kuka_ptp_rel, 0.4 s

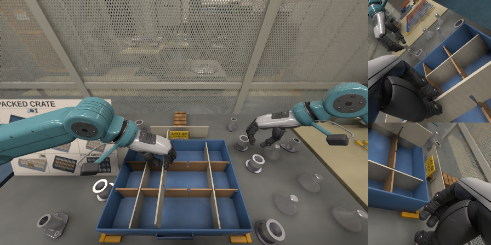R joints 88 75 -74 119 100 -61 -15, 437 -259 1015, 0 0 -100, 54 84 -1, 16, tips 15 31 124, 24 62 126, 6 62 125. L joints 82 49 -70 133 87 -60 -2, 357 63 1008, 4 -9 -99, -12 99 -10, 0, tips 15 -40 125, 24 -52 126, 8 -55 125. Torso joints 288. Base. Head 0 41. Camera 160 0 1351, 75 0 -66, 0 -100 0

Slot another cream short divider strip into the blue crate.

R: GRIP(15.9)
L: PTP_REL {A1 -3.38, A2 -0.10, A3 -1.81, A4 -1.77, A5 -2.23, A6 1.88, A7 -2.55}
L: GRIP(0.1)
L: SET_thumb({thumb_x 1.8, thumb_y 0.3, thumb_z -0.3})
L: SET_index({index_x -0.3, index_y 0.5, index_z -1.1})
L: SET_middle({middle_x -0.4, middle_y 0.2, middle_z -1.3})
